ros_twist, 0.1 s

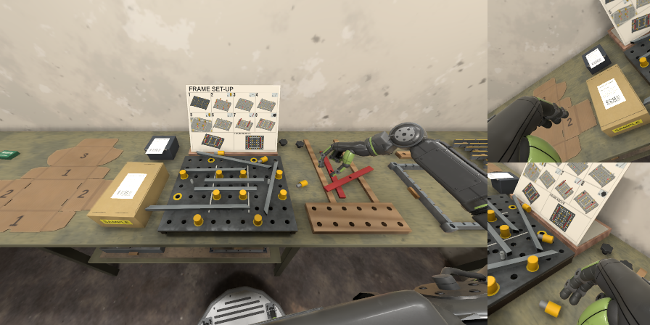R 439 -382 963, -14 39 -91, 95 31 -1, 35, tips 15 22 125, 24 71 126, 6 72 125, -10 40 66, -22 39 60. L 301 431 1179, 0 0 -100, -100 0 0, 96, tips 15 12 123, 21 -106 124, 4 -106 125, -13 -107 122, -28 -104 102. Base. Head -10 45. Camera 100 -14 1391, 70 -12 -71, -18 -98 0

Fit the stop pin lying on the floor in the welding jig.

right_twist: {linear: {x: 0.080, y: 0.032, z: -0.171}, angular: {x: 0.63, y: -0.04, z: -0.06}}
right_gripper: {position: 0.035}
right_thumb: {thumb_x: 0.000, thumb_y: 0.000, thumb_z: 0.000}
right_index: {index_x: 0.000, index_y: 0.000, index_z: 0.000}
right_middle: {middle_x: 0.000, middle_y: 0.000, middle_z: 0.000}
right_ring: {ring_x: 0.000, ring_y: 0.000, ring_z: 0.000}
right_little: {little_x: 0.000, little_y: 0.000, little_z: 0.000}
left_twist: {linear: {x: 0.000, y: 0.000, z: 0.000}, angular: {x: 0.00, y: 0.00, z: 0.00}}
left_gripper: {position: 0.096}
left_thumb: {thumb_x: 0.000, thumb_y: 0.000, thumb_z: 0.000}
left_index: {index_x: 0.000, index_y: 0.000, index_z: 0.000}
left_middle: {middle_x: 0.000, middle_y: 0.000, middle_z: 0.000}
left_ring: {ring_x: 0.000, ring_y: 0.000, ring_z: 0.000}
left_little: {little_x: 0.000, little_y: 0.000, little_z: 0.000}
cmd_vel: {linear: {x: 0.000, y: 0.000}, angular: {z: 0.00}}
head: {pan: 0.00, tilt: 0.00}
